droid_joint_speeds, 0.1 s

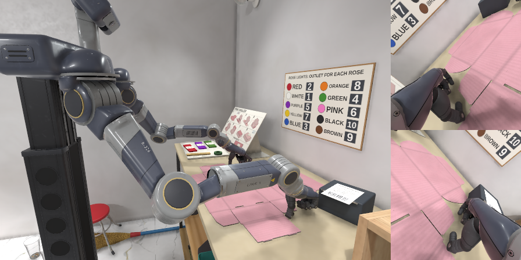R joints 36 51 -60 56 56 -46 -20, 669 -224 1, 11 5 -99, 91 41 12, 29, tips 16 16 107, 16 78 107, 6 44 74, -10 40 66, -21 39 60. L joints 36 46 -67 69 35 -48 9, 643 170 2, 12 -3 -99, -95 27 -12, 29, tips 16 -16 107, 16 -78 107, 6 -44 74, -10 -40 66, -21 -39 59. Torso joints 567. Base. Camera 229 -733 414, 19 96 -21, 98 -20 -2

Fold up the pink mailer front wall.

[-0.03, -0.03, 0.01, -0.07, 0.02, 0.06, -0.06, 0.70, 0.000, 0.000, 0.000, 0.000, 0.000, 0.000, 0.000, 0.000, 0.000, 0.000, 0.000, 0.000, 0.000, 0.000, 0.000, -0.01, -0.03, 0.00, -0.05, -0.01, 0.05, -0.02, 0.69, 0.000, 0.000, 0.000, 0.000, 0.000, 0.000, 0.000, 0.000, 0.000, 0.000, 0.000, 0.000, 0.000, 0.000, 0.000, 0.000, 0.000, 0.000, 0.00]
